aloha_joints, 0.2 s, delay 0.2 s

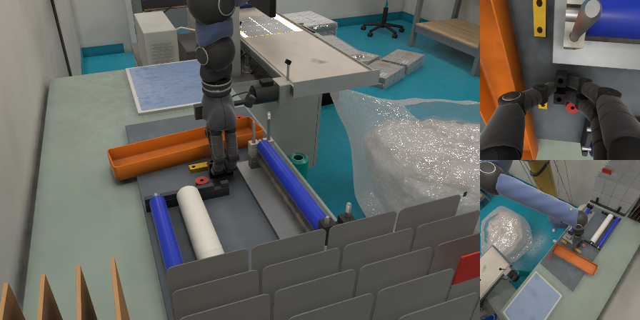R joints 84 69 -112 86 -64 -3 26, 670 -694 910, -1 -5 -100, 16 98 -5, 15, tips 0 -18 176, 15 19 177, -15 19 177. Torso joints 903. Base. Camera 1008 55 1442, -39 -74 -54, -88 47 -2
[1.464, 1.208, -1.949, 1.496, -1.113, -0.058, 0.461, 0.10, 0.000, -0.018, 0.176, 0.015, 0.019, 0.177, -0.015, 0.019, 0.177, 0.903, 0.000, 0.000, 0.000]

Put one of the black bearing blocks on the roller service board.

[1.463, 1.208, -1.949, 1.495, -1.111, -0.058, 0.460, 0.14, 0.000, -0.022, 0.176, 0.015, 0.023, 0.177, -0.015, 0.023, 0.178, 0.903, 0.000, 0.000, 0.000]
